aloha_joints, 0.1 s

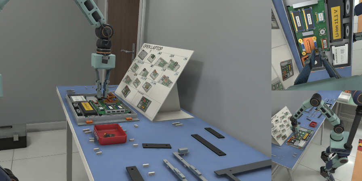R joints 5 38 -5 103 5 39 91, 519 -70 43, 0 0 -100, -97 22 0, 14. Torso joints 363. Base. Camera -89 -987 329, 65 73 -23, 76 -65 7
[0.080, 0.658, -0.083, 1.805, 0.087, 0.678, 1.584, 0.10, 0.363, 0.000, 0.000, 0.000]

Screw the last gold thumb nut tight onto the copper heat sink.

[0.060, 0.660, -0.106, 1.805, 0.108, 0.679, 1.656, 0.21, 0.363, 0.000, 0.000, 0.000]
